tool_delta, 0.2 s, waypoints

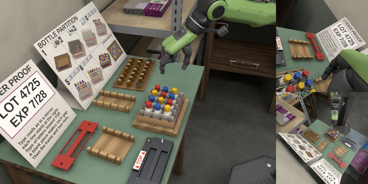R 91 491 736, -6 99 11, -95 -2 -31, 39, tips 15 9 124, 15 84 126, 6 44 74, -10 40 66. Base. Camera 688, -3 62 78, 100 5 0

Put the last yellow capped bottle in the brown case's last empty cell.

done
